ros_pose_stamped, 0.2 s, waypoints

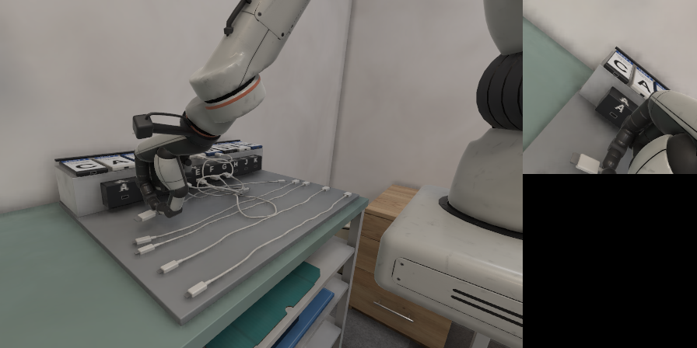R 563 262 42, 15 -1 -99, 99 2 15, 0, tips 24 54 155, 28 71 156, 9 63 90, -14 60 81, -31 59 73. Base. Camera 123 486 254, 62 -74 -27, -76 -65 5
pose: {position: {x: 0.5626, y: 0.2620, z: 0.0424}, orientation: {x: 0.697, y: 0.713, z: 0.049, w: 0.059}}
gripper: {position: 0.0000}
thumb: {thumb_x: 0.0244, thumb_y: 0.0544, thumb_z: 0.1549}
index: {index_x: 0.0277, index_y: 0.0712, index_z: 0.1562}
middle: {middle_x: 0.0093, middle_y: 0.0635, middle_z: 0.0903}
ring: {ring_x: -0.0140, ring_y: 0.0597, ring_z: 0.0806}
little: {little_x: -0.0312, little_y: 0.0590, little_z: 0.0732}
base: {forward: 0.0000, left: 0.0000, turn_left: 0.000}

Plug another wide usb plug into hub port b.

pose: {position: {x: 0.5609, y: 0.2604, z: 0.0484}, orientation: {x: 0.742, y: 0.666, z: 0.039, w: 0.062}}
gripper: {position: 0.0006}
thumb: {thumb_x: 0.0264, thumb_y: 0.0664, thumb_z: 0.1489}
index: {index_x: 0.0297, index_y: 0.0602, index_z: 0.1492}
middle: {middle_x: 0.0093, middle_y: 0.0630, middle_z: 0.0905}
ring: {ring_x: -0.0150, ring_y: 0.0615, ring_z: 0.0794}
little: {little_x: -0.0307, little_y: 0.0588, little_z: 0.0733}
base: {forward: 0.0000, left: 0.0001, turn_left: 0.000}
